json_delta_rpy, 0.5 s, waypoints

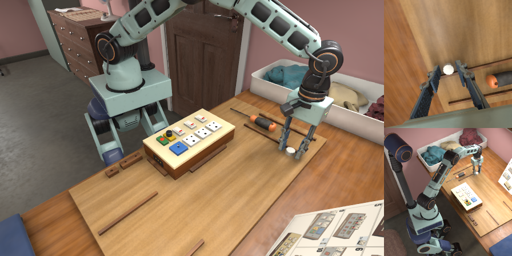R 584 298 824, 0 0 -100, -99 -13 0, 41. Base. Camera 802 -225 1278, -65 45 -61, 58 82 -1

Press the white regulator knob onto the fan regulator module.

{"arm": {"position": {"x": -0.1, "y": -0.1, "z": 0.1}, "grip": 0.01}, "base": {"forward": -0.1, "left": -0.2, "turn_left": 0.0}}
